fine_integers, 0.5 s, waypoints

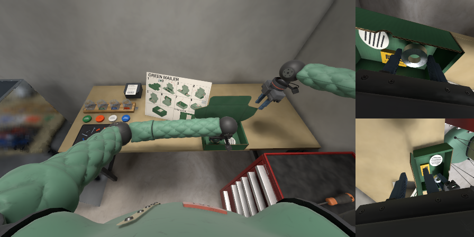R 639 -471 241, 0 21 -98, -100 2 0, 36. L 537 -248 65, 24 0 -97, 2 100 1, 56. Base. Head -2 52. Camera 137 -13 791, 61 -2 -79, -4 -100 -1
63868,-47054,24065,-20870,21382,2216,3587,53685,-24781,6526,344,28963,39,5570,0,0,0,-357,9073

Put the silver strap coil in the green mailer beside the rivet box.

63929,-46849,24110,-20882,21398,2227,3587,53694,-24838,2298,361,28965,-32,6770,1,-16,-7,-360,9073
